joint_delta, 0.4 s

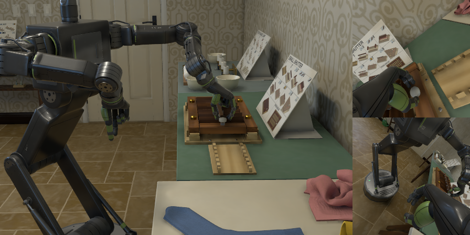R joints 100 58 -109 87 -47 85 81, 424 -280 152, 0 0 -100, -54 84 0, 26, tips 15 26 124, 23 68 126, 7 67 125, -10 41 66, -21 39 60. L joints 92 39 -108 97 51 -78 104, 559 226 87, 0 -1 -100, -81 -58 1, 32, tips 15 -23 124, 24 -71 126, 6 -69 126, -10 -41 59, -22 -41 54. Torso joints 422. Base. Camera 1230 -1243 588, -49 82 -30, 86 51 -2

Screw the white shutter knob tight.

R483503523501489505506499t500500500i500500500m500499500r500500500l500500500 L467378528338611308759501t500500500i499501500m501499500r500501506l500500504 T501 B500500500
